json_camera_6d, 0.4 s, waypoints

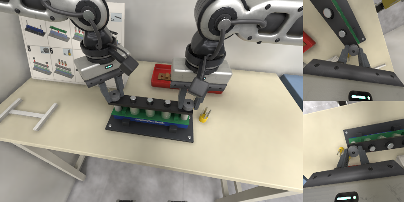R 97 7 361, 0 65 76, -100 -8 6, 29. L -104 -18 383, 0 65 76, -80 45 -39, 29. Base. Head 1 49. Camera 1250, 0 -65 -76
{"right": {"position": [0.097, 0.007, 0.361], "rotation": [-0.098, 0.754, -0.650, -0.995, -0.075, 0.063], "gripper": 0.029}, "left": {"position": [-0.104, -0.018, 0.383], "rotation": [0.596, 0.607, -0.525, -0.803, 0.450, -0.391], "gripper": 0.029}, "base": [0.000, 0.000, 0.000], "head": [0.014, 0.857]}

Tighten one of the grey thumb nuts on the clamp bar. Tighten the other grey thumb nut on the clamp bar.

{"right": {"position": [0.098, 0.007, 0.361], "rotation": [-0.881, 0.358, -0.309, -0.472, -0.668, 0.576], "gripper": 0.001}, "left": {"position": [-0.104, -0.018, 0.383], "rotation": [-0.333, 0.713, -0.617, -0.943, -0.252, 0.217], "gripper": 0.001}, "base": [0.000, 0.000, 0.000], "head": [0.014, 0.857]}
